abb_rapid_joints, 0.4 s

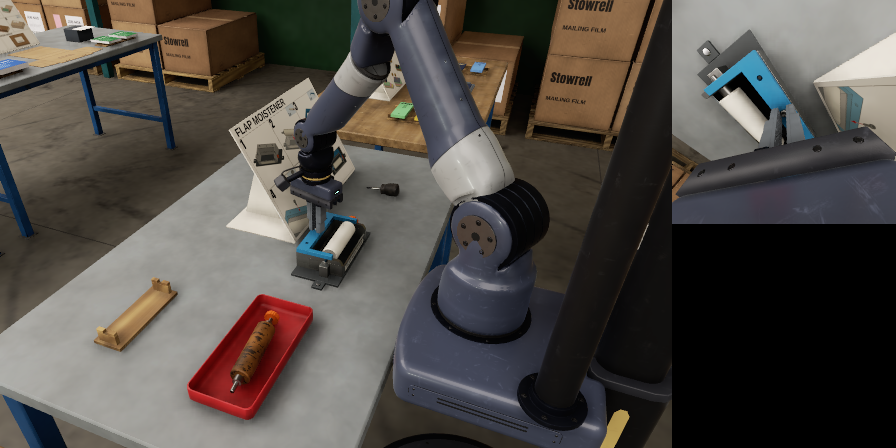R joints 25 44 95 -1 40 80, 447 -186 68, 0 -1 -100, 97 -25 0, 10. Torso joints 589. Base. Camera 47 678 684, 32 -78 -54, -92 -38 1
MoveAbsJ [25.5,44.1,95.4,-0.9,40.2,79.8], vmax, fine, tool0;
g_MoveTo 9.6;
Set_torso [588.9];
Set_base [0.0,0.0,0.0];

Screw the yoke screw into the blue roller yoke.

MoveAbsJ [25.4,44.0,95.4,-1.1,40.4,128.8], vmax, fine, tool0;
g_MoveTo 0.0;
